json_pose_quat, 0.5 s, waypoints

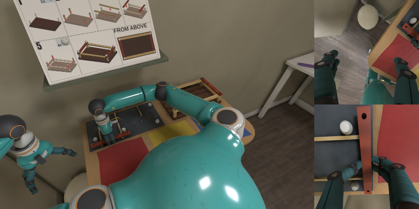R 463 108 27, 0 -1 -100, -99 16 0, 17, tips 0 -18 145, 12 17 146, -12 17 147. L 332 330 184, 0 -1 -100, 34 -94 1, 126, tips 0 75 145, 12 -74 147, -12 -74 147. Base. Camera -74 147 719, 61 -38 -69, -55 -84 -3
{"right": {"position": [0.463, 0.108, 0.027], "rotation": [0.001, 0.650, -0.760, 0.004], "gripper": 0.017, "thumb": [0.000, -0.018, 0.145], "index": [0.012, 0.017, 0.146], "middle": [-0.012, 0.017, 0.147]}, "left": {"position": [0.332, 0.330, 0.184], "rotation": [0.003, 0.985, 0.173, 0.002], "gripper": 0.126, "thumb": [0.000, 0.075, 0.145], "index": [0.012, -0.074, 0.147], "middle": [-0.012, -0.074, 0.147]}, "base": [0.000, 0.000, 0.000]}

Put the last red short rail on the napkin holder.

{"right": {"position": [0.463, 0.108, 0.037], "gripper": 0.002, "thumb": [0.000, -0.002, 0.139], "index": [0.012, 0.005, 0.142], "middle": [-0.012, 0.005, 0.142]}}
